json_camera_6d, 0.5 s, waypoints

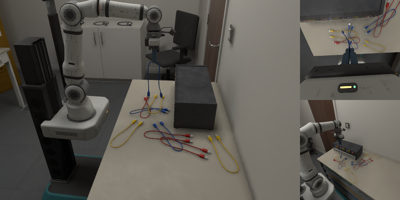R 23 -202 1203, 2 86 52, -7 52 -85, 3. Base. Camera 745, -1 -86 -51
{"arm": {"position": [0.023, -0.202, 1.203], "rotation": [0.997, 0.022, -0.073, -0.074, 0.518, -0.852], "gripper": 0.003}, "base": [0.000, 0.000, 0.000]}

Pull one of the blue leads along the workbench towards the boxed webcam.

{"arm": {"position": [0.016, -0.212, 1.180], "rotation": [0.997, 0.025, -0.072, -0.075, 0.516, -0.854], "gripper": 0.000}, "base": [0.000, 0.000, 0.000]}
